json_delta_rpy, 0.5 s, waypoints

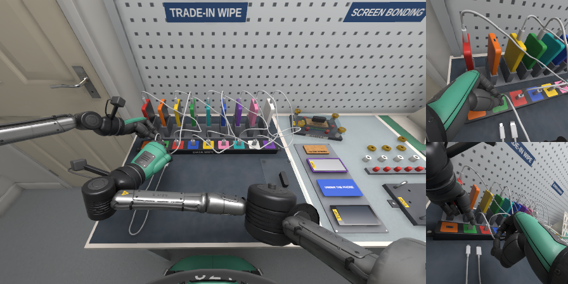R 417 167 86, 51 -3 -86, 75 -48 46, 0, tips 18 39 107, 19 51 108, 7 45 63, -10 43 56, -22 42 51. L 521 204 64, -12 -66 -74, -98 -2 18, 0, tips 15 -39 126, 17 -49 125, 7 -45 63, -10 -43 56, -22 -42 51. Base. Head 0 43. Camera 115 -1 490, 67 0 -74, 0 -100 0

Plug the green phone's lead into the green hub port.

{"right": {"position": {"x": 17.5, "y": -23.9, "z": 4.8}, "rotation": {"roll": 4.4, "pitch": 3.4, "yaw": 14.0}, "thumb": {"thumb_x": 1.0, "thumb_y": 5.9, "thumb_z": -3.0}, "index": {"index_x": 1.0, "index_y": -4.5, "index_z": -2.5}, "middle": {"middle_x": 0.0, "middle_y": 0.0, "middle_z": -0.1}, "ring": {"ring_x": -0.1, "ring_y": 0.2, "ring_z": -0.2}, "little": {"little_x": 0.3, "little_y": 0.0, "little_z": -0.1}}, "left": {"position": {"x": -0.7, "y": 7.8, "z": 5.8}, "rotation": {"roll": 0.6, "pitch": 0.7, "yaw": -0.2}, "thumb": {"thumb_x": 0.4, "thumb_y": 0.7, "thumb_z": -1.7}, "index": {"index_x": -0.9, "index_y": -6.8, "index_z": 0.7}, "middle": {"middle_x": 0.0, "middle_y": 1.3, "middle_z": 8.5}, "ring": {"ring_x": 0.1, "ring_y": 2.8, "ring_z": 7.9}, "little": {"little_x": 1.0, "little_y": 2.7, "little_z": 7.5}}, "base": {"forward": 0.0, "left": 0.1, "turn_left": 0.0}}
